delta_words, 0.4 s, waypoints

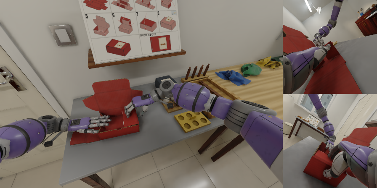R -40 462 349, -40 91 -14, -89 -42 -15, 47, tips 15 16 125, 23 78 125, 6 78 125, -10 40 66. L -238 541 298, 52 85 12, -83 53 -16, 30, tips 56 -104 75, 27 -143 97, 5 -154 102, -17 -146 96. Base. Head -15 42. Camera 530, 0 67 74, 100 0 0

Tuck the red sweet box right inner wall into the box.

R left 6 down 14 away 1 tipaway 3 ccw 1 tipright 16 close 1i500500500m500500500r500500500 L left 2 down 12 near 2 tipnear 1 ccw 1 tipleft 2 close 15t498500501i504506506m500500500r496514513 B500500500
